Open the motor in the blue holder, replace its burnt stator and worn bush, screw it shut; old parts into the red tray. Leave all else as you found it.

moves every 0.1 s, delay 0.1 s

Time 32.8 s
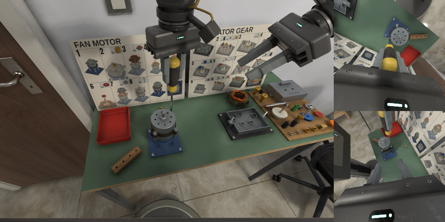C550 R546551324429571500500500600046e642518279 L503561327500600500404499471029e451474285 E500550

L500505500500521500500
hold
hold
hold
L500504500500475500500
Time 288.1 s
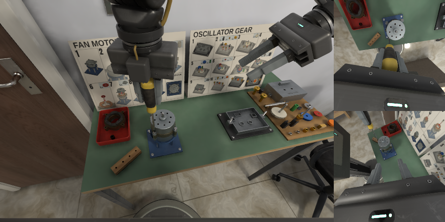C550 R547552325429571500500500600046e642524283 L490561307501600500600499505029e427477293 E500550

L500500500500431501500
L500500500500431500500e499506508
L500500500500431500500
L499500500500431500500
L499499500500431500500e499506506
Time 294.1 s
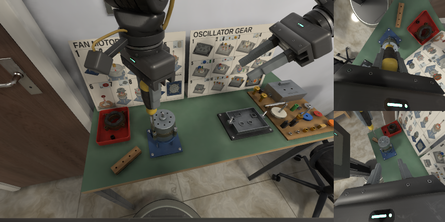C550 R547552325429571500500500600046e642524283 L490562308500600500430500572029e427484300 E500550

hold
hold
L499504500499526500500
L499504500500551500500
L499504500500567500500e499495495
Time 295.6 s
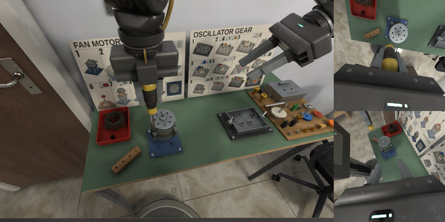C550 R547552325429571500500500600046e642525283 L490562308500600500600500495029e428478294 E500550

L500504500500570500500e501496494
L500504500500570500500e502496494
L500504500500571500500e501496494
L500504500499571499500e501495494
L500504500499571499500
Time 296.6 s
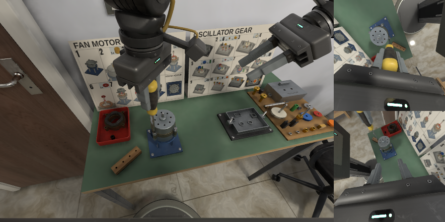C550 R547552325429571500500500600046e642525283 L490562307500600501434500425029e430473286 E500550

L499496500499473500500e498500501
L500497500500441500500e497502505
L500499500500432500500
L500500500501432500500
L500500500500432500500e497506508
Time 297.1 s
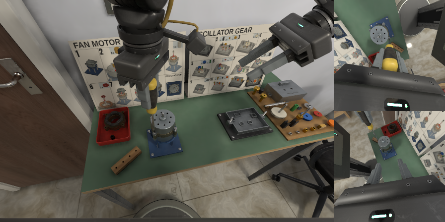C550 R547552325429571500500500600046e642525283 L490561307500600500483500401029e429475289 E500550

L500499500500431500500
L500499500500430500500
L500500500500431500500e498506508
L500500500500431500500
L500500500500431500500
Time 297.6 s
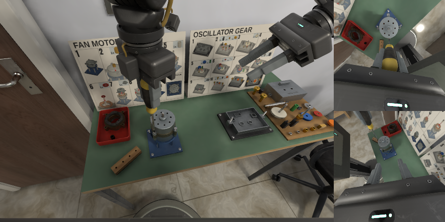C550 R547552325429571500500500600046e642524283 L490561307500600500581500441029e427477292 E500550

L500500500500431500500e500505507
L500500500500431501500
L500500500500431501500
L500500500500430500500
L500500500500431500500e499506506
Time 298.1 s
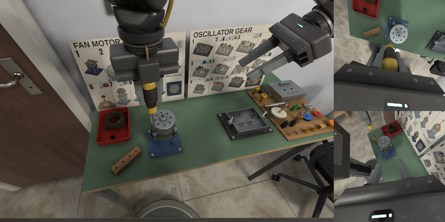C550 R547552325429571500500500600046e642525283 L490561307500600500588500548029e427480296 E500550

L499500500500431500500
L500499500500431500500
L500499500500431500500e500505507
L500501500500431500500
L499504500500431500500
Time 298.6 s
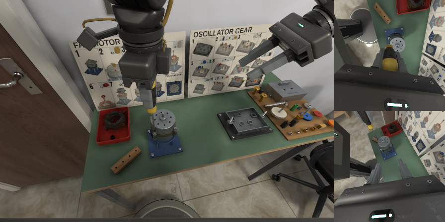C550 R547552325429571500500500600046e642524283 L490561308500600500495500600029e427483299 E500550

L499507499500435500500e500509509
L500506499500455500500e500506506
L500505500500479500500e500503502
hold
hold
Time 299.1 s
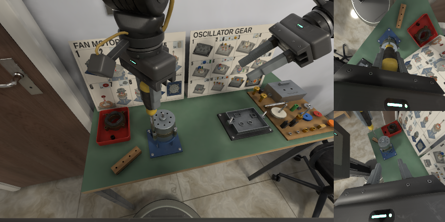C550 R547552325429571500500500600046e642525283 L490562308500600501429499571029e427485301 E500550

hold
L499504500499526500500
L499504500499551500500
L499504500500568500500
L499504500500570500500e500495495
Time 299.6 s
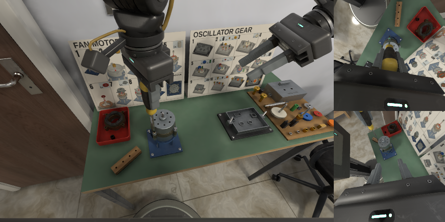C550 R547552325429571500500500600046e642525283 L490562308500600500461500592029e427484301 E500550

L499504500500570500500e501494494
L500504500500571501500e502494494
L500504500500570501500e502495495
L500504501500571501500e502495494
L500504501499571500500e501495494
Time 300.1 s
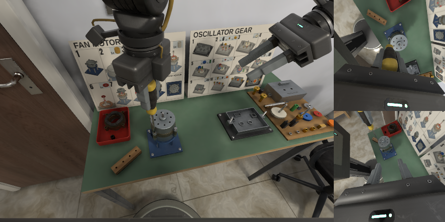C550 R547552325429571500500500600046e642525283 L490562308500600500566500575029e427481297 E500550

L500504501500571500500
L500504500500571500500
L500504500500570500500
L500504500500571500500e501495494
L500504500500571500500e501494493
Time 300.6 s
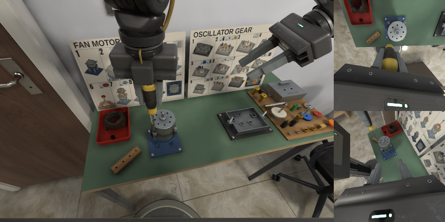C550 R547552325429571500500500600046e642525283 L490562308500600500596500473029e428479294 E500550

L500504500500570499500e501494493
L500504500500570499500e501495494
L500504500499571500500e501496494
L500504500499572500500e501496494
L500504500499571500500e501496494
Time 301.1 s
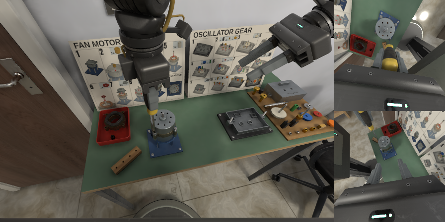C550 R547552325429571500500500600046e642525283 L490562307499600500517500401029e429475290 E500550

L499503500499570499500e501496494
L499501499499570499500
L499499500499562500500
L500497500500521500500
L500496500500473500500
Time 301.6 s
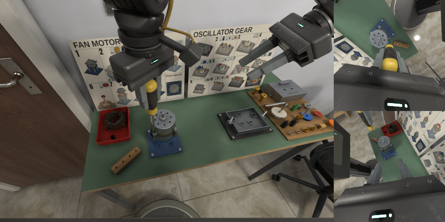C550 R547552325429571500500500600046e642524283 L490562307500600500423500437029e429473287 E500550

L500497500500441500500e497503505
L499499500500432500500
L500499500500431500500
L500499500500431500500e498505508
L500500500500431500500
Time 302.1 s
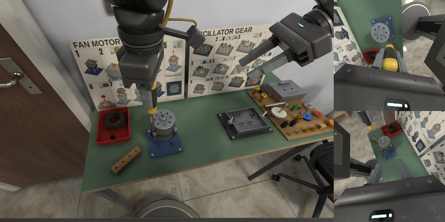C550 R547552325429571500500500600046e642524283 L490561307500600500505500400029e428476290 E500550

L500500500500431500500
L500500500500431500500e499506507
L500500500500431500500
L500500499500431500500
L500500499500431500500
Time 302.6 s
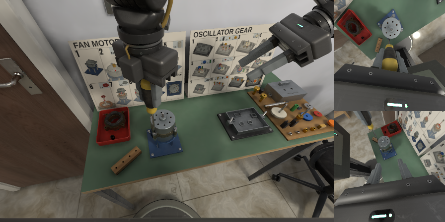C550 R547552325429571500500500600046e642524283 L490561307500600500592500461029e427479294 E500550

L500500500500431500500e500505506
L500500501500431501500
L500500500500431501500
L500500499500431500500e500506507
L500500500500431500500
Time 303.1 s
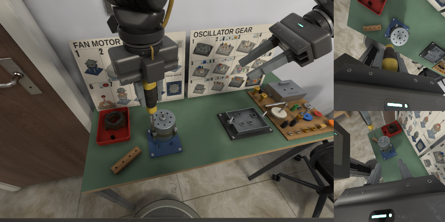C550 R547552325429571500500500600046e642524283 L490561307500600500575500566029e427481297 E500550

L499500500500430500500
L500500500500431500500e500505506
L500500500500431500500e500498498
L500503500500431500500e500498498
L499506499500435500500
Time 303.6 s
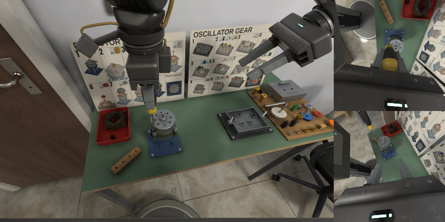C550 R547552325429571500500500600046e642524283 L490562307500600500473500596029e427483298 E500550

L499506500500456500500
L500505500500479500500
hold
L500504500
hold
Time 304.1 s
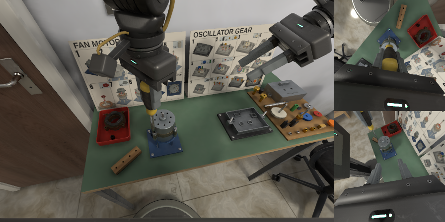C550 R547552325429571500500500600046e642525283 L490563308500600500429499570029e427484300 E500550

L499504500500514499500e498499499
L499504500499538499500e498497497
L499504500499559500500e499496495
L499504500500569500500e500497495
L500504500500570500500e501497496
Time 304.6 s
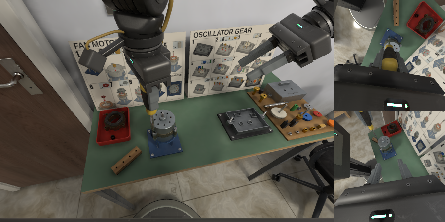C550 R547552325430571500500500600046e642525283 L490563308500600500472500596029e427482298 E500550

L500504500500570500500e501496496
L500504501500571500500e502496495
L500504501500571500500e502496495
L500504500500570500500e502496495
L500504500500570500500e502495495
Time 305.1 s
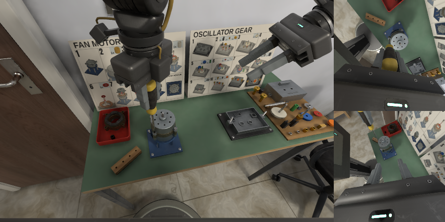C550 R547552325429571500500500600046e642524283 L490562308500600500574500567029e427479295 E500550

L500504500500571500500e502496495
L500504500500571500500e502496495
L500504500500571500500e502496494
L500504500500571500500e502495494
L500504500499570500500e501496494
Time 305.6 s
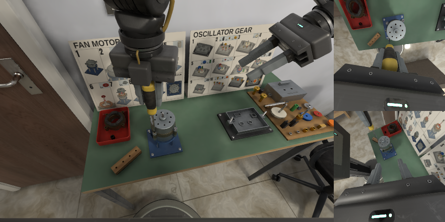C550 R547552325429571500500500600046e642525283 L490563307500600500593500462029e428476291 E500550

L500504500499570500500e501496495
L500504500499571500500e501496494
L500504499499571499500e501496494
L499504499499571499500
L499504499500571499500
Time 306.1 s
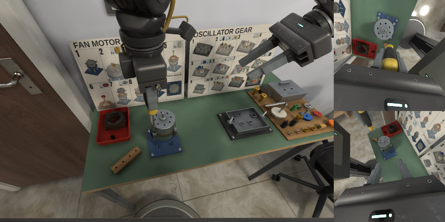C550 R547552325429571500500500600046e642524283 L490562307500600500506500400029e429474287 E500550

L499502500499571500500
L500500500499571500500e504494491
L500498500499544500500
L500496500500496500500
L500496499500454500500
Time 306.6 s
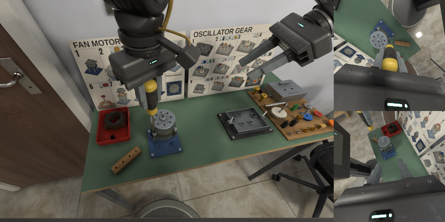C550 R547552325429571500500500600046e642524283 L490562307500600500423500436029e430472284 E500550

L500498500500434500500
L499500500500431500500e497505509
L500500501500431500500
L500499500500431500500
L500500500500431500500e498506508
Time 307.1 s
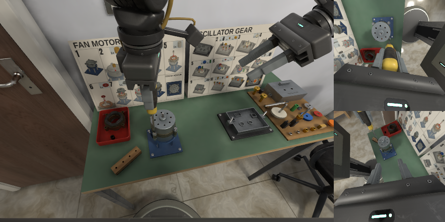C550 R547552325429571500500500600046e642525283 L490562307500600500516500401029e428475289 E500550

L500500500500431500500
L500500500500431500500
L500500500500431500500e499506507
L500500500500431500500
L500500500500431500500
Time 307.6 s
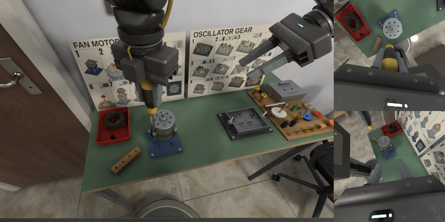C550 R547552325429571500500500600046e642524283 L490562307500600500596500471029e427477292 E500550

L500499500500431500500e500505507
L499500500500431501500
L500500500500430500500
L500500500500430500500e499506508
L500499500500431500500
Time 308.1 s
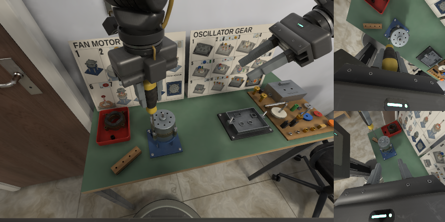C550 R547552325429571500500500600046e642524283 L490562308500600500567500574029e427480296 E500550

L499500500499431500500
L499500499500431500500e499506506
L500502500500431500500
L500506500500431500500
L500507499500444500500e500508509
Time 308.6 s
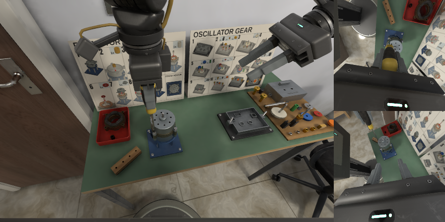C550 R547552325429571500500500600046e642524283 L490562308500600500462500593029e427484300 E500550

L499505500500468500500e500503504
hold
hold
hold
L500504500500525500500
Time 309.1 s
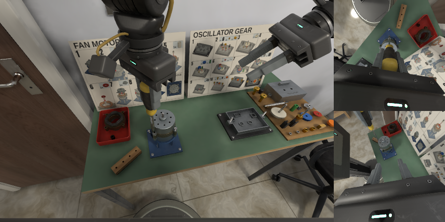C550 R547552325429571500500500600046e642525283 L490563308500600500429500571029e427484301 E500550

L499505500500550500500
L499505500500567500500e500497496
L499505500500570500500e500496495
L500505501499571500500e501495494
L500505501500571501500
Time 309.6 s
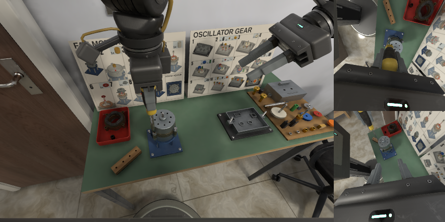C550 R547552325429571500500500600046e642525283 L490563308500600501505499600029e427482298 E500550

L500505500500571501500
L500505500500571500500
L500505500500571500500e501496495
L500505501499570500500e501495494
L500505500500571500500e501495494
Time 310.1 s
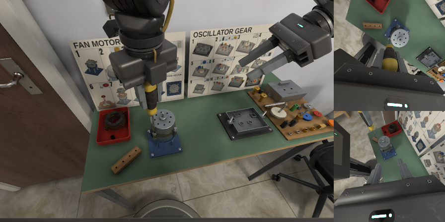C550 R547552325429571500500500600046e642525283 L490563308500600500592500539029e428479295 E500550

L500505500500571500500e501496495
L500505500500571500500e501496495
L500505500499570500500e501496495
L500505500499570500500e501496495
L499505500499570499500e500496495
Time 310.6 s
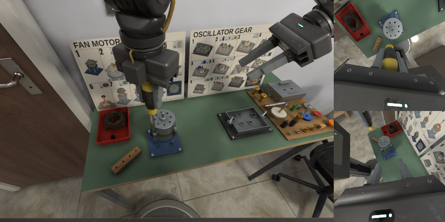C550 R547552325429571500500500600046e642525283 L490563307499600500575501434029e429476292 E500550

L499505500499572499500e500496495
L499505500499569499500
L500505500499555500500
L500500501500501500500
hold
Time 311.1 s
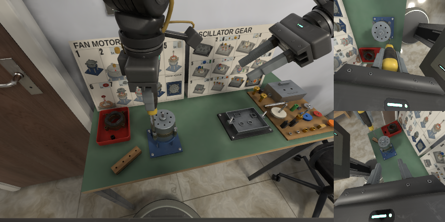C550 R547552325429571500500500600046e642525283 L490563308500600500488500401029e429475289 E500550

hold
hold
hold
L500498500501498500500
L500490500501491500500
